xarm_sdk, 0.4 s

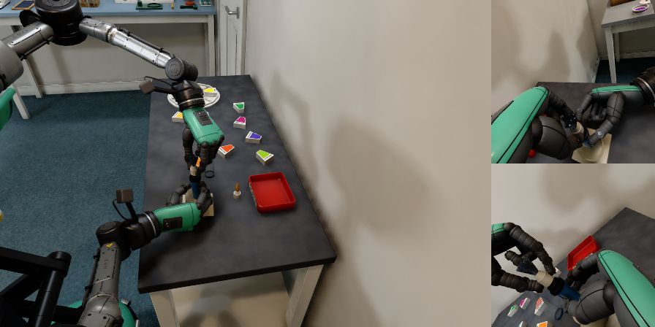R 480 164 879, 33 93 -14, 94 -34 -5, 16, tips 15 29 124, 23 60 125, 5 61 126, -10 43 55, -22 42 51. L 482 172 933, -21 -17 -96, -60 80 -1, 5, tips 15 -32 124, 16 -60 125, 7 -44 63, -10 -42 56, -22 -41 51. Camera 485 -375 1409, 16 75 -65, 98 -17 4
right.set_servo_cartesian([479.7, 163.8, 879.4, -159.6, -81.5, 49.9])
right.set_gripper_position(141)
right.move_thumb(14.8, 29.4, 124.5)
right.move_index(23.4, 59.6, 125.3)
right.move_middle(5.5, 61.0, 125.5)
right.move_ring(-10.3, 42.7, 55.4)
right.move_little(-22.2, 42.2, 50.6)
left.set_servo_cartesian([481.6, 172.4, 932.6, -179.4, -15.9, -143.1])
left.set_gripper_position(41)
left.move_thumb(14.6, -32.5, 123.9)
left.move_index(15.7, -59.6, 124.9)
left.move_middle(6.9, -44.5, 63.2)
left.move_ring(-10.1, -42.1, 56.3)
left.move_little(-21.8, -41.2, 50.9)

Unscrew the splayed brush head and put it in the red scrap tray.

right.set_servo_cartesian([479.8, 163.0, 878.3, -159.6, -81.5, 49.8])
right.set_gripper_position(10)
right.move_thumb(17.0, 56.2, 113.7)
right.move_index(20.4, 42.4, 118.1)
right.move_middle(5.0, 52.8, 121.7)
right.move_ring(-10.6, 42.1, 55.7)
right.move_little(-21.6, 41.7, 51.1)
left.set_servo_cartesian([481.3, 171.9, 932.5, -178.5, -15.3, -110.3])
left.set_gripper_position(0)
left.move_thumb(17.0, -46.7, 119.4)
left.move_index(17.6, -45.9, 120.1)
left.move_middle(6.9, -44.0, 63.2)
left.move_ring(-10.6, -42.6, 55.8)
left.move_little(-21.4, -41.1, 50.9)
